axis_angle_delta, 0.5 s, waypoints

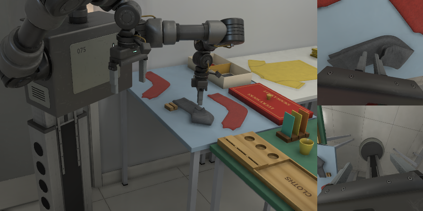R 314 -35 380, 0 0 -100, 0 -100 0, 110. L 169 608 51, 5 -5 -100, 65 -76 7, 20. Base. Camera 1056 -813 822, -56 70 -43, 77 64 3

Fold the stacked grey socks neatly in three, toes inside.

right position: 0.0 0.0 0.0
left position: -0.6 0.6 1.3; rotation: -0.01 0.00 1.00 2.0
